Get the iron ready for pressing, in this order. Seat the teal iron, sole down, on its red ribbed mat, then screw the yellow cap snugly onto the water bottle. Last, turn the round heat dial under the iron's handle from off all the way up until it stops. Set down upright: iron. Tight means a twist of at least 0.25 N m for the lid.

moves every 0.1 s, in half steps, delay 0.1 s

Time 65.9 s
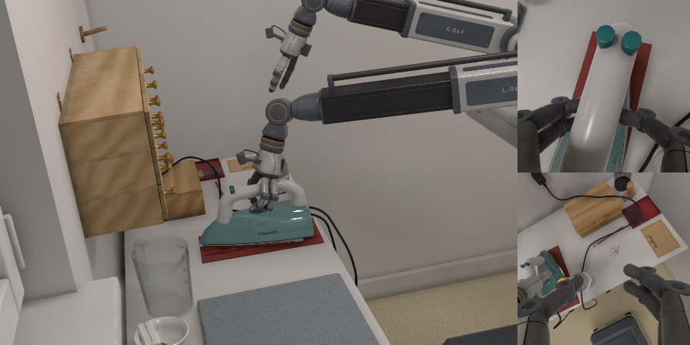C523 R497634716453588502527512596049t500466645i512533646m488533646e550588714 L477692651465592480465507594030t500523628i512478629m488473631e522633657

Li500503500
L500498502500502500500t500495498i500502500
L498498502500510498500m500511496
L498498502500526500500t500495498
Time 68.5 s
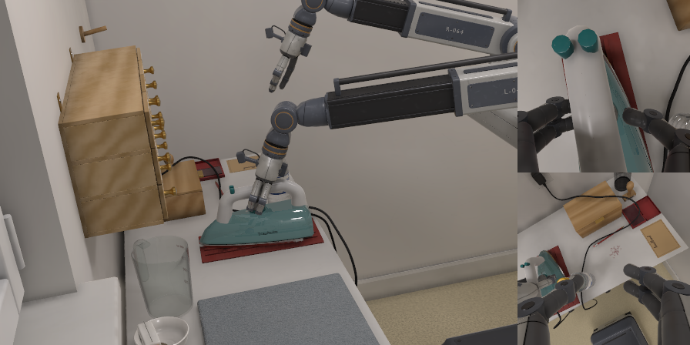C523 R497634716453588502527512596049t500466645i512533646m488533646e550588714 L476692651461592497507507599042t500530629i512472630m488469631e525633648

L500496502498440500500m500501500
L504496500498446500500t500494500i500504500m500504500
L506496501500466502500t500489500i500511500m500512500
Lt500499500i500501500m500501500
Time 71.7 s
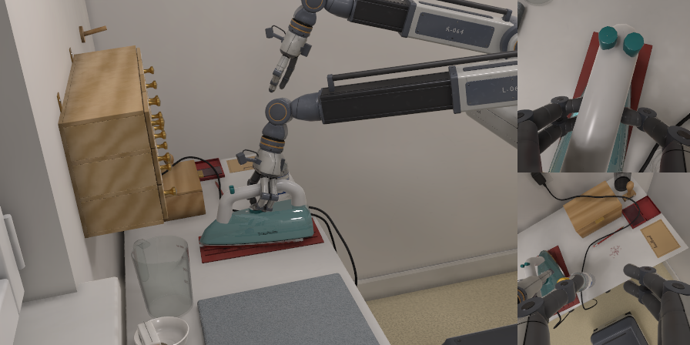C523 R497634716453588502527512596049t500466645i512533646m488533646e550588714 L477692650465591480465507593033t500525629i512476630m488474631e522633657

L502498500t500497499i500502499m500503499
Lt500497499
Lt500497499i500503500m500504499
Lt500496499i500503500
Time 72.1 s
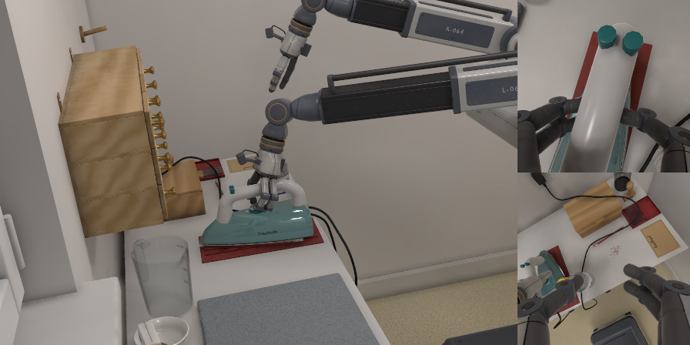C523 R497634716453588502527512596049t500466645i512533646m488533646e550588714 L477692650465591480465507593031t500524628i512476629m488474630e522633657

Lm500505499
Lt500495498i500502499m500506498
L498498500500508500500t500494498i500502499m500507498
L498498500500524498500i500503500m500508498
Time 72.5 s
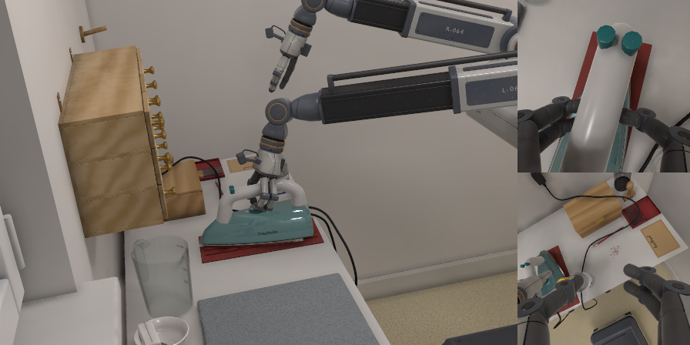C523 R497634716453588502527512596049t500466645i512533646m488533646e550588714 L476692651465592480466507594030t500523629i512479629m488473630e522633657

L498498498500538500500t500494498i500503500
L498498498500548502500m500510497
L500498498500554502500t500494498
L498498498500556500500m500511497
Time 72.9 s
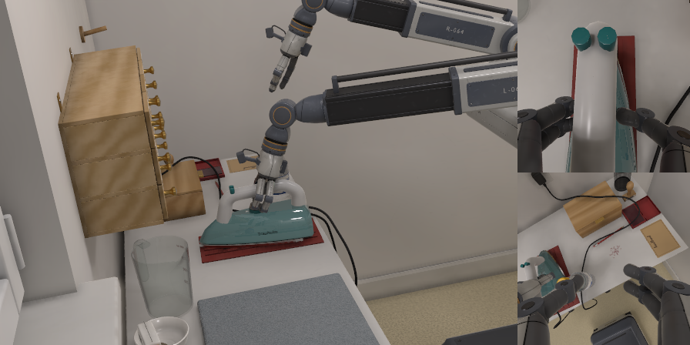C523 R497634716453588502527512596049t500466645i512533646m488533646e550588714 L477692651461592491495508600027t500522629i512482629m488473631e524633653

L498500498500554500500
L498498498500552502500
L498498498502548502500
L496500498502538500500
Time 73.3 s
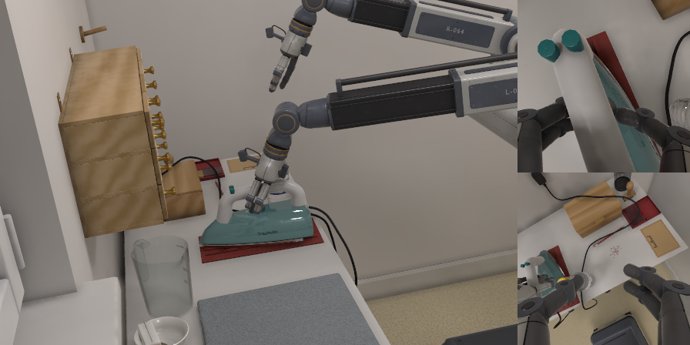C523 R497634716453588502527512596049t500466645i512533646m488533646e550588714 L477692651461592507534508594027t500522629i512482629m488473631e526633645

L496500500500526500500
hold
hold
hold
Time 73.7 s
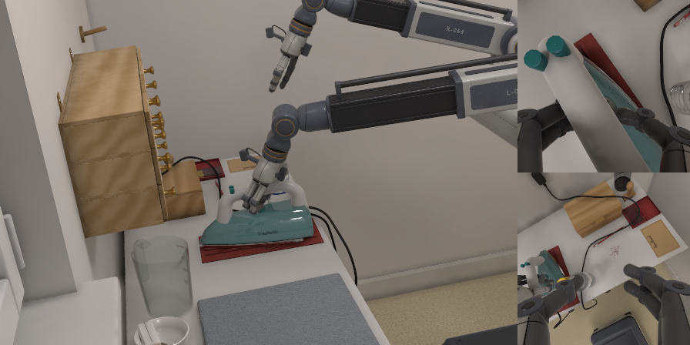C523 R497634716453588502527512596049t500466645i512533646m488533646e550588714 L477692651463592513548507587027t500522629i512482629m488473631e525633641

L500498500
hold
Lt500493497i500501500m500511496
hold
L502498500
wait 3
L498498500t500495498m500508497
L496500498t500499499m500503499
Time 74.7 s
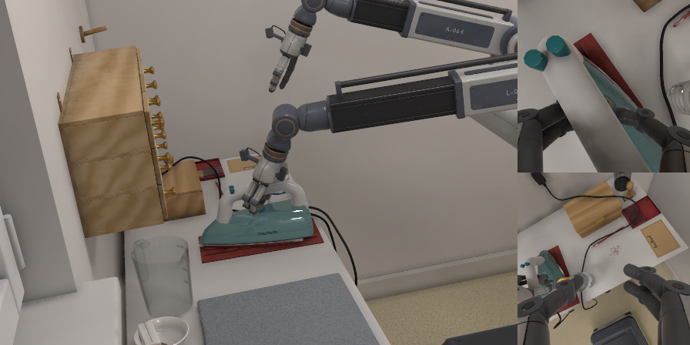C523 R497634716453588502527512596049t500466645i512533646m488533646e550588714 L477692651462592513548507587027t500522629i512483629m488473631e525633641

Lt500501500i500499500m500499500
L496500498500496500500t500502500i500497500m500497500
L498500500500478500500t500503500i500496500m500495500
L500498500500458500500t500505500i500494500m500495500
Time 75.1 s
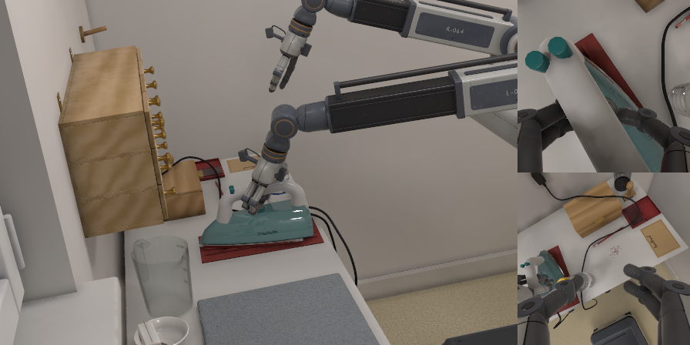C523 R497635716453588502527512596049t500466645i512533646m488533646e550588714 L476692651462592512545507589031t500524629i512481629m488472631e524633641

L502496500500448500500t500507500i500491501
L502496502500444500500t500505500i500492501m500500499
L500498502498442500500i500494501
L500498500498440500500i500497501m500502500
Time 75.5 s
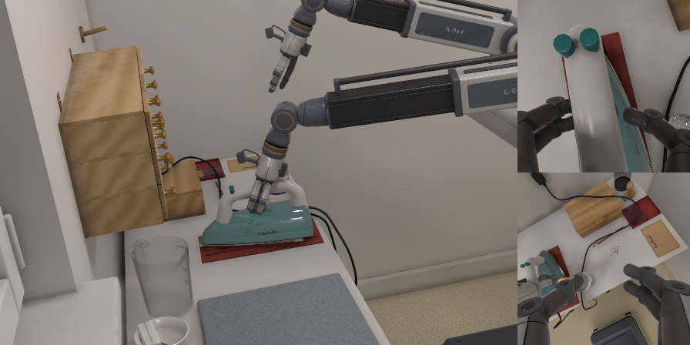C523 R497634716453588502527512596049t500466645i512533646m488533646e550588714 L476692651461592496507507599043t500531629i512472630m488469631e525633648

L500496500500440500500
L504496498500446502500t500493500i500504500m500504500
L506496501500468502500t500488500i500511500m500512500
Lt500498500i500501500m500501500
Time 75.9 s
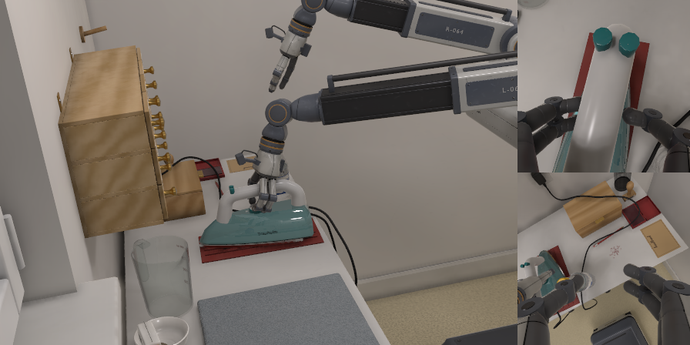C523 R497635716453588502527512596049t500466645i512533646m488533646e550588714 L476692650465591481467507594038t500527629i512473630m488471631e522633656

L502498500500498500500t500498499i500501499m500502499
L502498500500502500500m500502498
L500498500500516500500t500497499i500502500m500503499
L500498500500532500500t500496499i500503500m500504499
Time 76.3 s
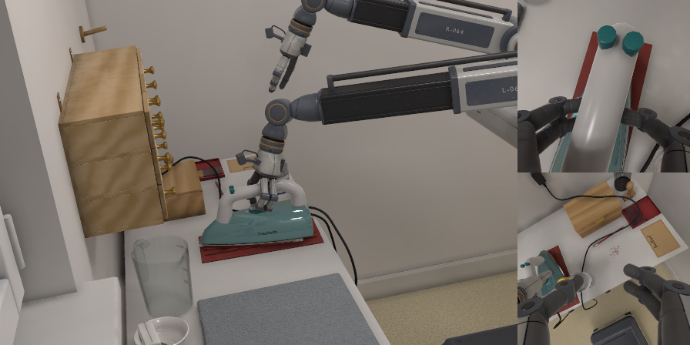C523 R497635716453588502527512596049t500466645i512533646m488533646e550588714 L476692650465592481467507594032t500524629i512476629m488474630e522633657

L500498500500544500500t500497499i500502500
L500498498500550500500i500502500m500505499
L500498498500554500500t500496498i500502499m500506498
L500498498500554500500i500502499m500507498
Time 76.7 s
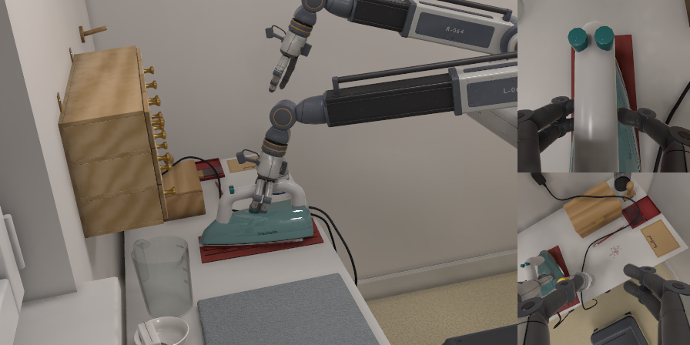C523 R497634716453588502527512596049t500466645i512533646m488533646e550588714 L476692651461592493500508600030t500523629i512478630m488473630e525633652

L500498498500552502500t500495498i500502499m500508498
L500496498502550502500t500494498
L500496498502542500500t500493498i500502500m500509498
L500498498500532500500t500495498m500507498
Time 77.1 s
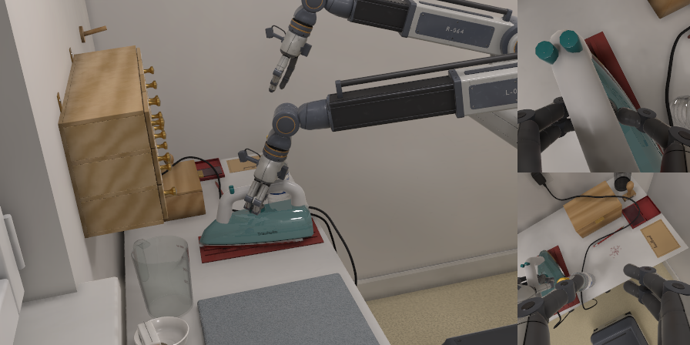C523 R497634716453588502527512596049t500466645i512533646m488533646e550588714 L477692651461592508537507593029t500523629i512480629m488474631e526633644

L498498500500518500500t500498499i500501500m500502499
Lt500501500i500498500m500499500
Lt500503500i500496500m500497500
L500498498500496500500t500504500i500495500m500496500
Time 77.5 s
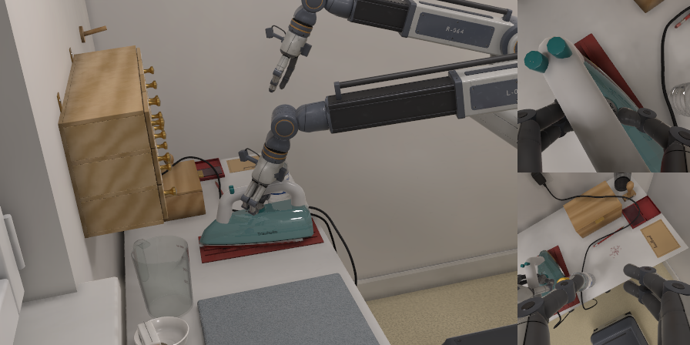C523 R497634716453588502527512596049t500466645i512533646m488533646e550588714 L476692651462592513547507588030t500524629i512480629m488473631e524633641

L502498498500480500500t500505500i500495500m500495500
L502498500500460500500t500505500i500493501m500498500
L502496502500448500500
L502496502500442500500m500501500
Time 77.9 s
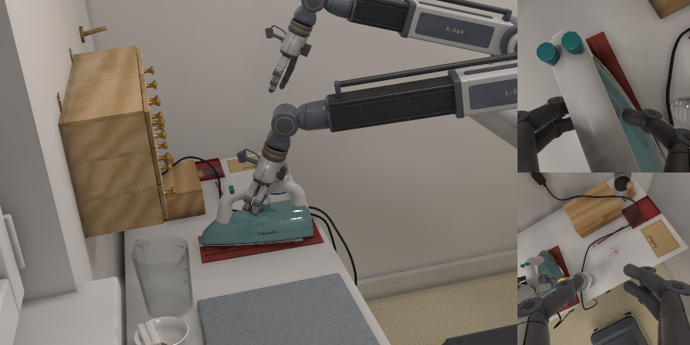C523 R497634716453588502527512596049t500466645i512533646m488533646e550588714 L476693651460592505529507596041t500530629i512473629m488469631e525633643

L502496502500442500500i500498501
L500498500498442500500
L500498500498440500500i500499501
L504496500500444500500t500495501i500504501m500504500
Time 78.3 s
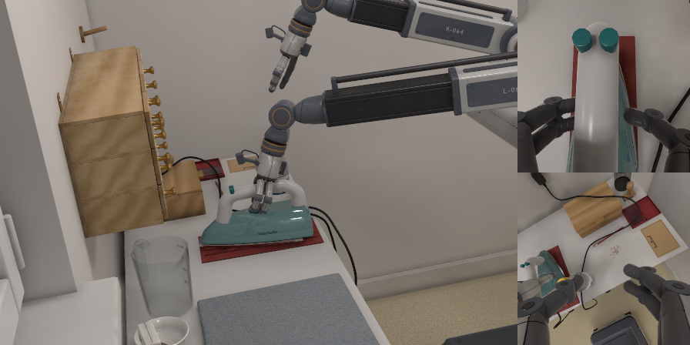C523 R497634716453588502527512596049t500466645i512533646m488533646e550588714 L476693650462592487485508599043t500531629i512471630m488470631e524633652

L506496501500468500500t500488500i500511500m500512499
L504498498500490500500t500498499i500501499m500502499
Lt500497499i500502499m500502499
Lt500498498i500500499m500502499
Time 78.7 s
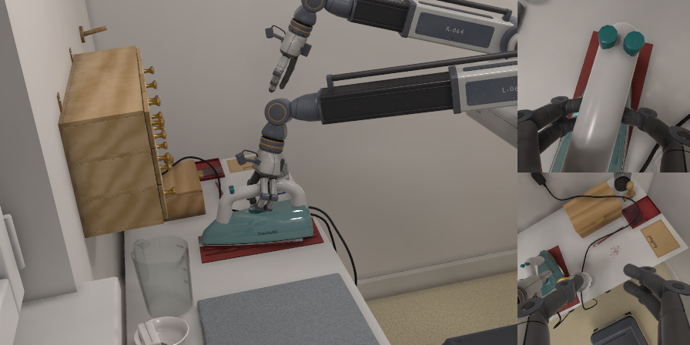C523 R497634716453588502527512596049t500466645i512533646m488533646e550588714 L476692650466592480465507593033t500525629i512476630m488474630e522633657

L502496500500500502500t500496499i500502499m500503499
Lt500496499i500503499m500504499
Lt500495498i500503499m500505498
Lt500495498i500503499m500506498
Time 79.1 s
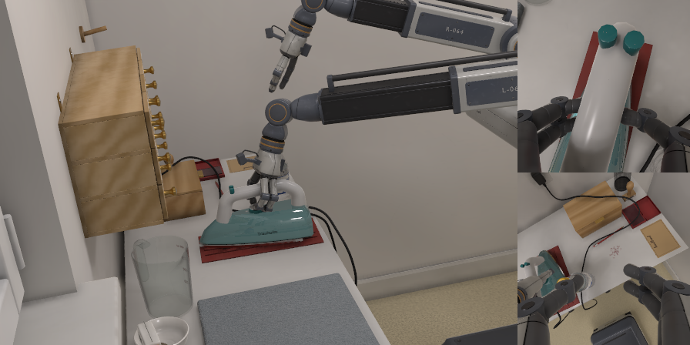C523 R497635716453588502527512596049t500466645i512533646m488533646e550588714 L476692650465591480465507593031t500524629i512478629m488474630e522633657

Lt500494498i500503500m500507498
Li500502500
L500498500500508498500i500502500m500508498
L498498500500524498500t500494498
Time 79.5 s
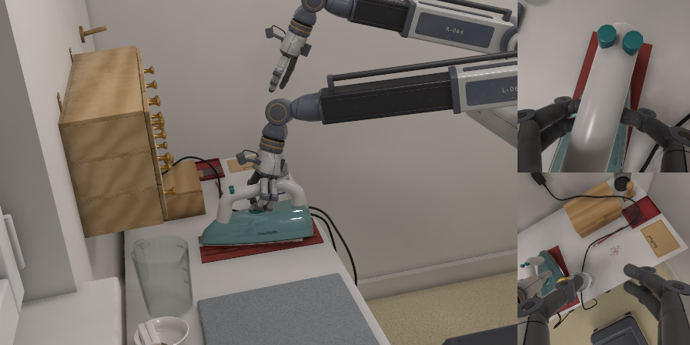C523 R497634716453588502527512596049t500466645i512533646m488533646e550588714 L476692650465592480466507594029t500523629i512481629m488474631e522633657

L498498498500538500500t500493497m500509497
L500498498500548502500i500501500m500510497
L500498498500554502500t500493497i500502500m500511497
L498498498500554502500
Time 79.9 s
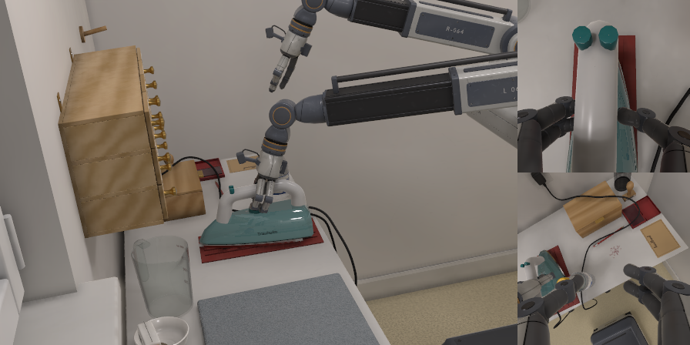C523 R497634716453588502527512596049t500466645i512533646m488533646e550588714 L476692651461592491495508600028t500523629i512482629m488473631e524633653

L498498498502554500500
L498498498502552500500
L498498498500546502500
L498498498500538502500
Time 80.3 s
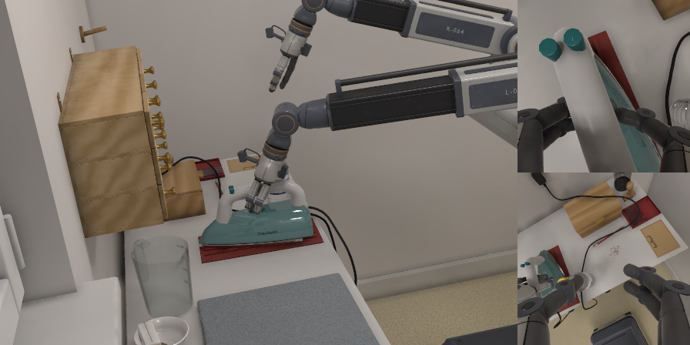C523 R497634716453588502527512596049t500466645i512533646m488533646e550588714 L477692651461592507533507594027t500523629i512484629m488474631e525633644

L498498500500526500500t500496498m500506498
L498500500500512500500t500499500m500500499
Lt500502500i500498500m500498500
Lt500503500i500497500m500497500
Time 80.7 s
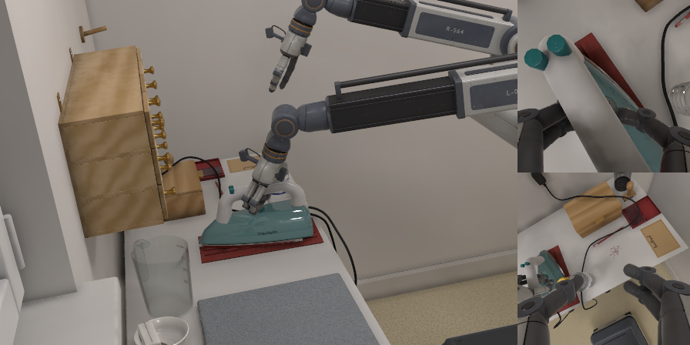C523 R497634716453588502527512596049t500466645i512533646m488533646e550588714 L477692651462592513548508588027t500523629i512484629m488473631e525633641

L498498500500488500500t500505500i500495500m500496500
L500496500500468500500t500506500i500490501m500494501
L502496500500454500500t500505500i500490501m500498500
L502496500500446500500m500500499
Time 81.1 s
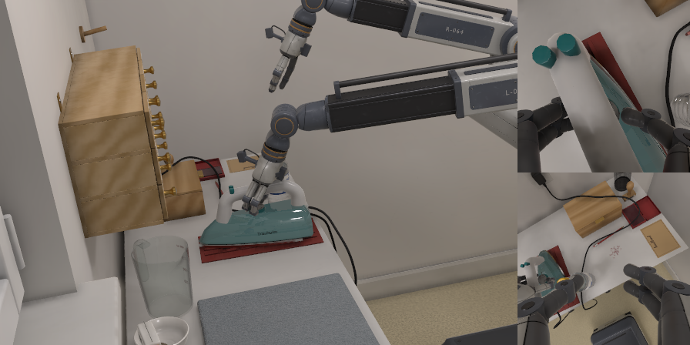C523 R497635716453588502527512596049t500466645i512533646m488533646e550588714 L476693651461592507533507594039t500529629i512476629m488469631e525633643

L502498502500442500500i500496501
L502498502500440500500
L500496502500440500500m500501500
L502496500500442500500
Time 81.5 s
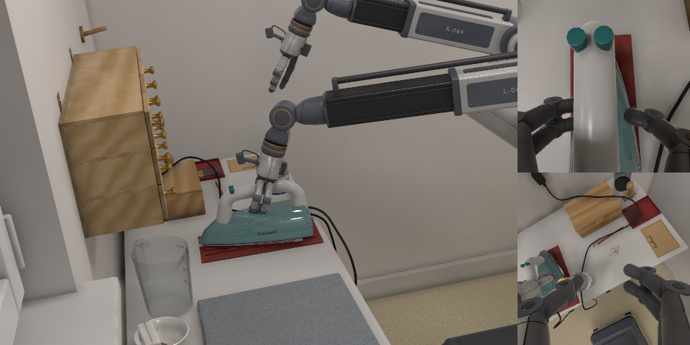C523 R497634716453588502527512596049t500466645i512533646m488533646e550588714 L476693651462592490490507599044t500531629i512471630m488470630e524634651

L504496498500456502500t500490500i500508500m500508500
L504496498t500493500i500505500m500503500
L504498500500494500500t500498499i500501499
Lt500498498i500501499m500502499
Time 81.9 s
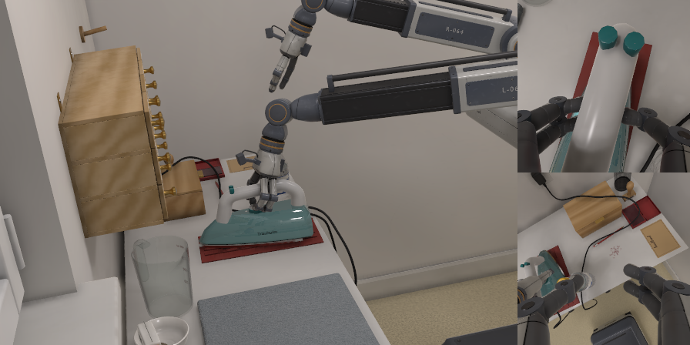C523 R497635716453588502527512596049t500466645i512533646m488533646e550588714 L476692650465591480466507594033t500525629i512475630m488474630e522633657

Li500502499m500503499
Lt500497499
Lt500497499i500503499m500504499
Lt500496499i500503500
Lm500505499
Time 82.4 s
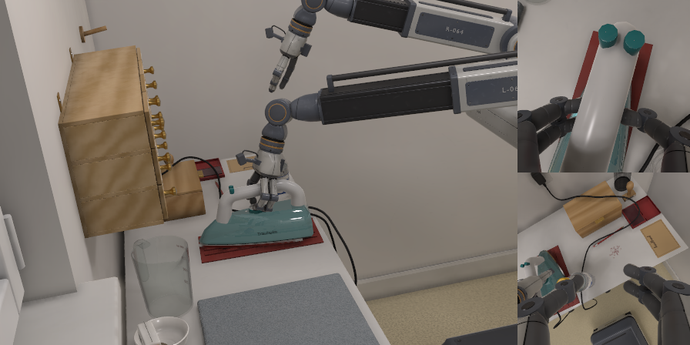C523 R497635716453588502527512596049t500466645i512533646m488533646e550588714 L476692650465592480465507593031t500524628i512477629m488474630e522633657

Lt500495499i500502500
L502498498500502500500i500502500m500506499
L498498500500516500500t500495498m500507498
L498498498500532500500t500494498i500502500m500508498
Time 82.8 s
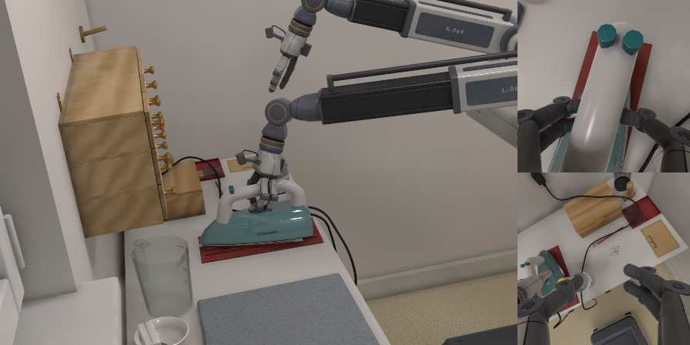C523 R497634716453588502527512596049t500466645i512533646m488533646e550588714 L476692651465592480466507594029t500523629i512480629m488474631e522633657

L500498498500546500500i500502499m500509497
L500498498500552500500
L500498498500556502500t500493497i500502499m500510497
L498498498500556502500
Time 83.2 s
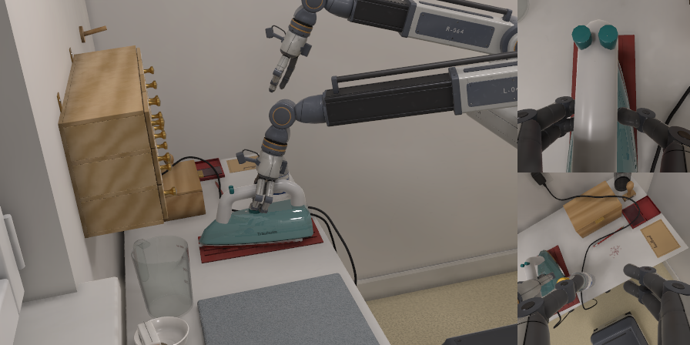C523 R497634716453588502527512596049t500466645i512533646m488533646e550588714 L476692651461592492496507600028t500523629i512482628m488473631e525633651

L498498498500552502500i500501500
L498498498500548500500
L498498498500542500500
L498498498500536502500
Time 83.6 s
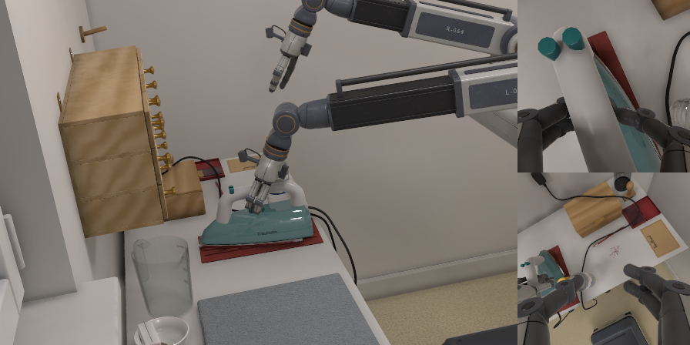C523 R497634716453588502527512596049t500466645i512533646m488533646e550588714 L477692651461592507534507594027t500522629i512483628m488473631e525633644

L498500498500522502500
L502498500500492500500
hold
hold
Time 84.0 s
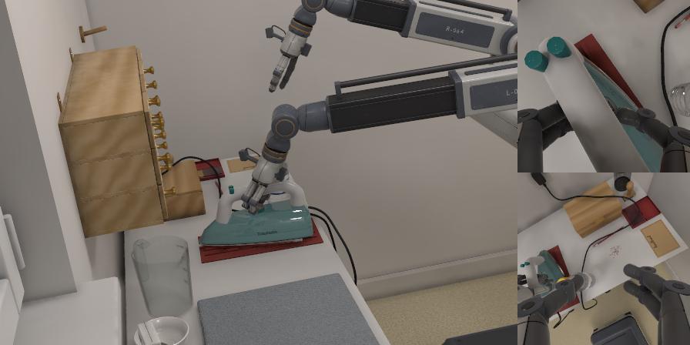C523 R497634716453588502527512596049t500466645i512533646m488533646e550588714 L477692651461592511545508589027t500523629i512483628m488473631e525633641

hold
hold
L502498498500508500500
L502498498500516500500
L502498498500512500500
